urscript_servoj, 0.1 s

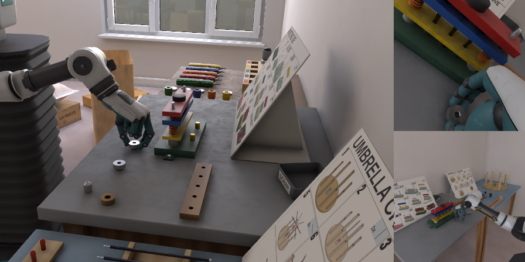R joints 20 30 93 24 -73 11, 537 -421 817, -1 0 -100, 99 -17 -1, 20, tips 15 28 124, 24 62 125, 6 64 125, -10 43 56, -22 42 51. Torso joints 307. Base. Camera 675 -1300 1232, 2 92 -40, 100 -1 3
servoj([0.3538, 0.5311, 1.6303, 0.4174, -1.2812, 0.1958])
rq_move(203)
set_thumb([0.015, 0.028, 0.124])
set_index([0.024, 0.062, 0.125])
set_middle([0.006, 0.064, 0.125])
set_ring([-0.010, 0.043, 0.056])
set_little([-0.022, 0.042, 0.051])
set_torso([0.307])
set_base([0.000, 0.000, 0.0000])

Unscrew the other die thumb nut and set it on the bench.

servoj([0.3542, 0.5303, 1.6302, 0.4166, -1.2821, 0.1955])
rq_move(239)
set_thumb([0.015, 0.029, 0.124])
set_index([0.024, 0.063, 0.125])
set_middle([0.005, 0.064, 0.125])
set_little([-0.021, 0.041, 0.052])
set_base([0.000, 0.000, 0.0003])
